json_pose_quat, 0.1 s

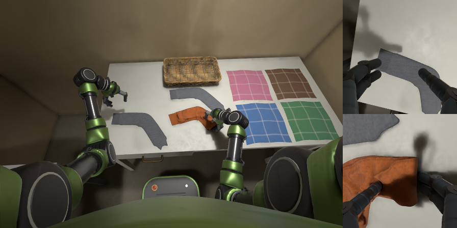R 469 -263 823, 14 10 -99, -80 -57 -17, 65, tips 0 -42 145, 12 40 146, -12 40 146. L 583 280 927, 0 0 -100, 25 -97 0, 65, tips 0 42 146, 12 -40 147, -12 -40 147. Base. Head -3 62. Camera 97 -3 1664, 47 -2 -88, -5 -100 0
{"right": {"position": [0.469, -0.263, 0.823], "rotation": [0.076, -0.885, 0.458, -0.041], "gripper": 0.065, "thumb": [0.000, -0.042, 0.145], "index": [0.012, 0.040, 0.146], "middle": [-0.012, 0.040, 0.146]}, "left": {"position": [0.583, 0.280, 0.927], "rotation": [0.002, 0.992, 0.126, 0.001], "gripper": 0.065, "thumb": [0.000, 0.042, 0.146], "index": [0.012, -0.040, 0.147], "middle": [-0.012, -0.040, 0.147]}, "base": [0.000, 0.000, 0.000], "head": [-0.052, 1.082]}

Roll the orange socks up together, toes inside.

{"right": {"position": [0.470, -0.263, 0.820], "rotation": [0.077, -0.885, 0.457, -0.041], "middle": [-0.012, 0.041, 0.146]}, "left": {"index": [0.012, -0.041, 0.147], "middle": [-0.012, -0.041, 0.147]}}
